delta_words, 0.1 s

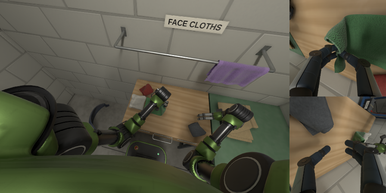R 403 711 234, -61 77 17, -79 -61 -10, 36, tips 0 -27 145, 12 26 146, -12 26 146. L 155 763 361, 46 88 5, -84 42 33, 0, tips 0 9 143, 12 -5 147, -12 -6 145. Base. Head 14 60. Camera 1637, 0 87 50, 100 0 0

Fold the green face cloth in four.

R right 0 open 1t500500500i500500500m500500500 L left 31 up 7 away 8 tipnear 3 ccw 2 tipright 6t500477487i500521488m500517491 B500500500
